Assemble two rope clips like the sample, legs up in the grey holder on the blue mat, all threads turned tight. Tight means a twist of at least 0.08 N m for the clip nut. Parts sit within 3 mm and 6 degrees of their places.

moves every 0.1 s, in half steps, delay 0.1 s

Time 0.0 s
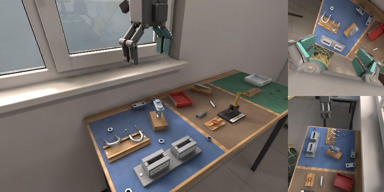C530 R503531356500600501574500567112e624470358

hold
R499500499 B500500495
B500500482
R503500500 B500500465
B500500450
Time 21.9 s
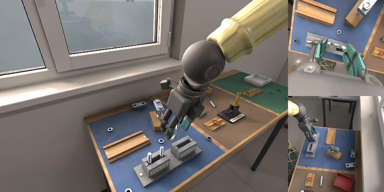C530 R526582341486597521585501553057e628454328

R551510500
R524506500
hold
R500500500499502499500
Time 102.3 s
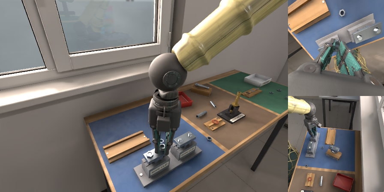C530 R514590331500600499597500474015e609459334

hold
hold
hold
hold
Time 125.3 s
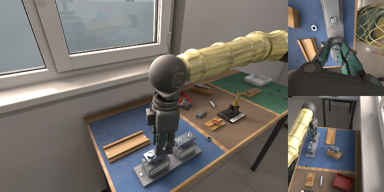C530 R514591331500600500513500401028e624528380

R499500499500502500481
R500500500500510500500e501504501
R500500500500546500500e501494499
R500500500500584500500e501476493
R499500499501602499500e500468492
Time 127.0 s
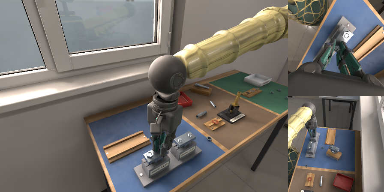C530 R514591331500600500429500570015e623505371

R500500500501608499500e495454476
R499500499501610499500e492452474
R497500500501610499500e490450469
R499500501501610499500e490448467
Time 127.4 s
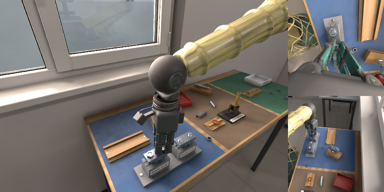C530 R514591331500600500502500600015e622495366

R500500500501612499500e488446465
R499500499501612499500e487444461
R499500499501610499500e484442455
R500500500501610499500e484442453
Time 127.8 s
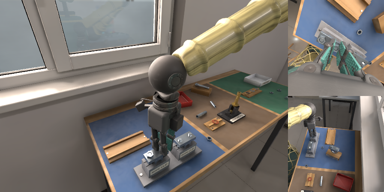C530 R514591331500600499574500567015e620484359

R500500500501610499500e481440450
R500500500501608499500e478442447
R499500499501598499500
R497500500503584500500e476454452
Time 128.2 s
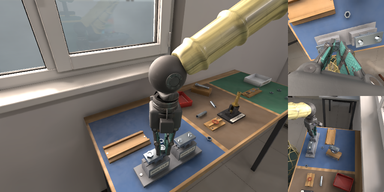C530 R514591331500600499600500492015e615472348

R499500501503568500500
R499500501500552500500
R499500501500540500504
R499500501501528501500e492486482
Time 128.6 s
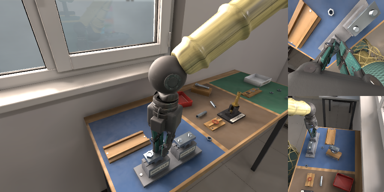C530 R514592330500600500583500444016e611463339

R499500501501514501500
hold
R500500500500500500504
hold
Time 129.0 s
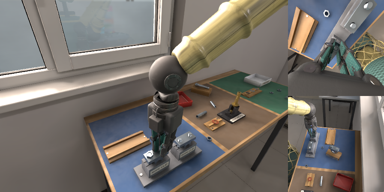C530 R514592330500600500575500434016e610462337

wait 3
R500500500500506500500
R500500500500514500500
R499500501500518500500
R499500501500518500500
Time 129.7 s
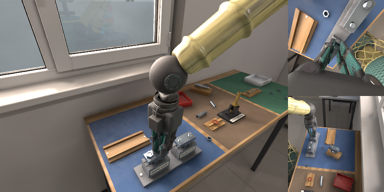C530 R514592330499600500573500432017e610461336

hold
R499500501501506499500
hold
hold
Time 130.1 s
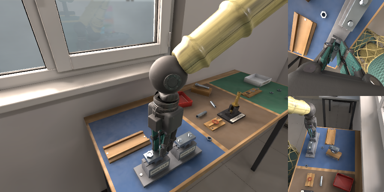C530 R514592330500600500568500427017e609460335

R500500500500500500500
hold
hold
hold
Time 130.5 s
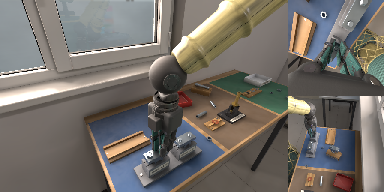C530 R514592330500600500568500427017e609460335

R500500500500500500510
R500500500500500500509
hold
hold
R499500499500502500500
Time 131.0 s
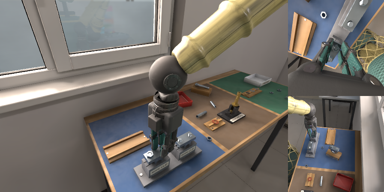C530 R514592330500600500568500427026e609460335

R499500501500504500500
R499498501
R500492503500500500500
R502484507501488501500
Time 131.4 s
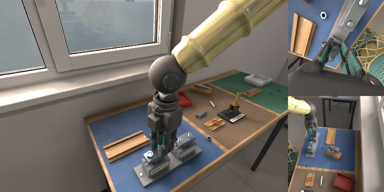C530 R514591331500600500567500426026e608460334

R501480517501468501500e529516524
R503482530500444500506e539538549
R504490544500416500500e547558570
R504496552500398500500e548572576
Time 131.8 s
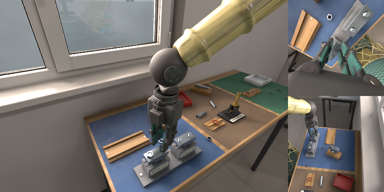C530 R514588334500600500582500443027e614463339

R504502552500392500500e542576573
R504508547500392500500e536574565
R504514544500396500500e528570558
R503520541500398500500e524568551
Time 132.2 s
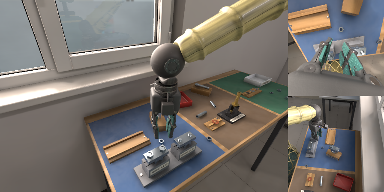C530 R515588345500600500599500517032e624479355

R502526537499396501500e519568547
R501532531499394501500e516566542
R501538525501400501500e512564538
R501542517501408501500e506558532
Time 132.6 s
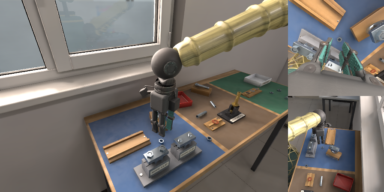C530 R516593353500600499559501581032e628494365

R501536511500430500500e503544524
R500526506500458500500e501526514
R500514500501482501500e500512506
hold
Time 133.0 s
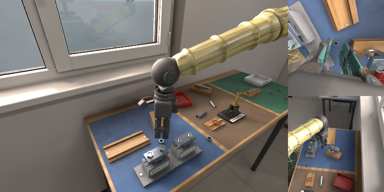C530 R516601356500600500511500599032e629504371

hold
R500498500500500500500
hold
R500500500
R497506500
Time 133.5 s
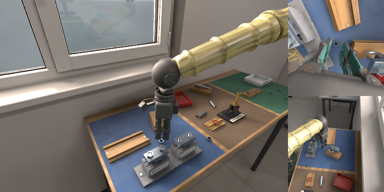C530 R516602356500600500508500600032e629504371

R497514500
R499524499500498500500
R500532500
R500534500
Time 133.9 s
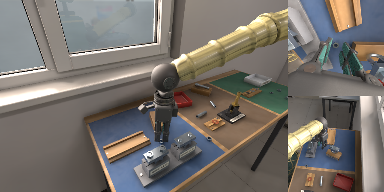C530 R516605356500600500508500600032e628505371

R500530500e495518509
R500520500
R501512499
hold
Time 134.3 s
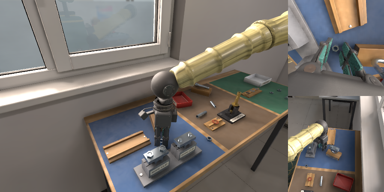C530 R516611357500600500508500600032e627508373

R499500499
R500498500500500500477
hold
hold
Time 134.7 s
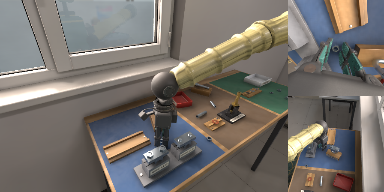C530 R516611356500600500508500600022e626508373

R499500499
hold
hold
R500498500
R500494500500496500500
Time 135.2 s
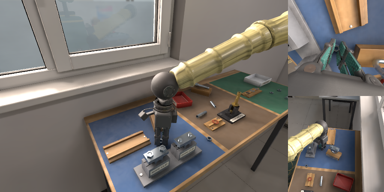C530 R516611356500600500508500600015e626508373

R500486500500490500500
R500474500500474500500
R501462499500454500500e514500499
R503452497500426500500e520506502
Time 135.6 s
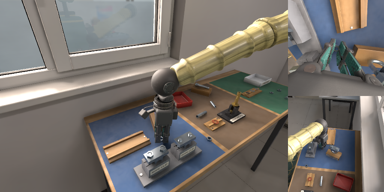C530 R516607356500600500493500600015e627507372

R503446497500406500500e521510503
R504444493500398500500e521510503
R505448491500396500500e521512503
R511450488500394500500e521512503
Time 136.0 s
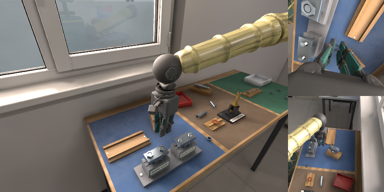C530 R517596355500600500432500573015e632509373

R513452485499392499500e521512503
R517454481497390500500e524514503
R522460476499390501500e524516503
R527466473500390500500e526518504
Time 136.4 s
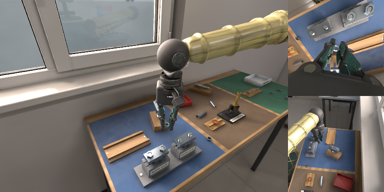C530 R520586352500600500400500501015e637512373

R531474469500388500500e526522504
R534488466500388500500e527526506
R536500463499388499500e524532509
R532508464499398499500e523534510
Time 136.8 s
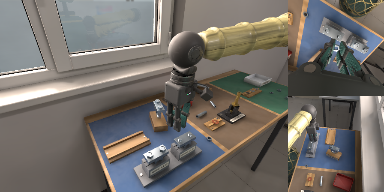C530 R527581345500600501432500427015e643516374

R527516470499418499500e517530508
R520518478499442499500e513524506
R513516485500468500500
R505510494500486500500
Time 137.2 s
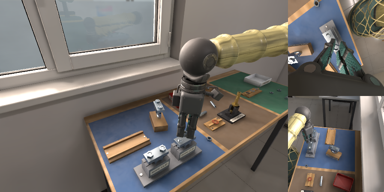C530 R533584339500600500479500402015e647522376

R501504496
hold
hold
hold
R494502503500492500500
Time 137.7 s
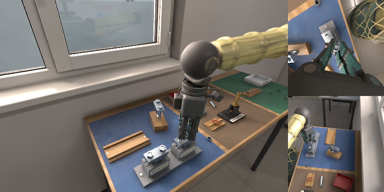C530 R533585338500600500483500402015e647523376

R490504505500482500500
R486510506500476500500
R483512506500474500500
R487514505500478500500
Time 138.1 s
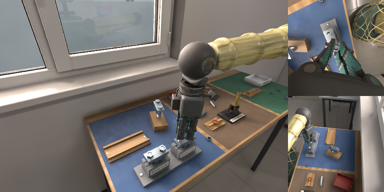C530 R532586339500600500494500400015e646524377

R492514503500486500500e493520507
R496512502e500514506
R499508501500506500500e501504501
R500502497500544500500e503490497
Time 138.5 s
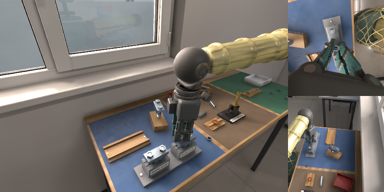C530 R530589340500600500505500400015e643527378

R500502497500584500500
R501502499500604500500e502472491
R500502500500606500500e502476491
R500500500500580500500
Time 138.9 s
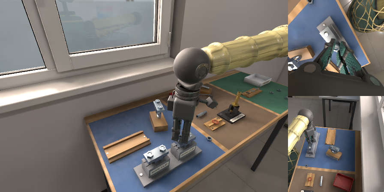C530 R529589340500600500455500411015e644523377

R500496500500538500500
hold
hold
R500496500500506500500
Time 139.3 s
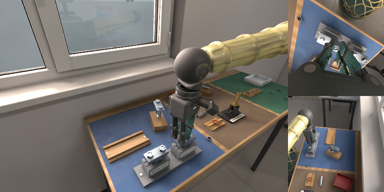C530 R530589340500600500426500432015e644520375

R500500500500544500500e500492497
R500502500500584497500
R500502497500602497500e495470490
R500500497501606499500
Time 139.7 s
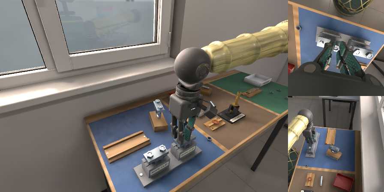C530 R530589340500600500409500459015e644517375

R500500500500608500500e501468487
R500500500500608500500e502472489
R500500500500606500500
R500500500501606499500e495464485
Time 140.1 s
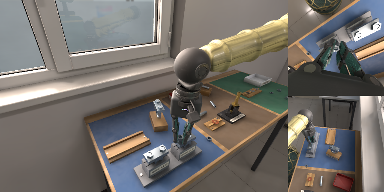C530 R530589340500600500407500536015e644510372

R500500500500606497500
R500500500499608499500e496462483
R500500500500608500500e498464482
R500500500500606500500
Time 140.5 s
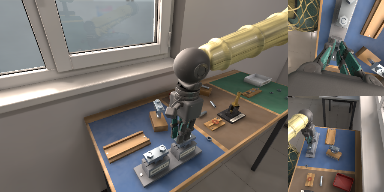C530 R530589340500600500460500592015e643502368

R500500500500606500500e492458476
R500500500500608497500e490458478
R500502500500610497500
R500502500500612500500e489452471
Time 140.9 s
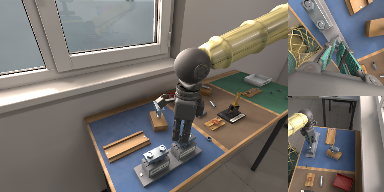C530 R530589340500600500538500593015e641493363

R501500499500612500500
R503500500500612500500e486452465
R500502500501610499500
R500502500500612497500e475446459
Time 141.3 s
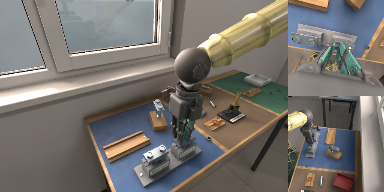C530 R530590340499600500594500535015e638482356

R500502500499616499500e475446456
R501500501500592500500
R501500501500544500500
Re497498497
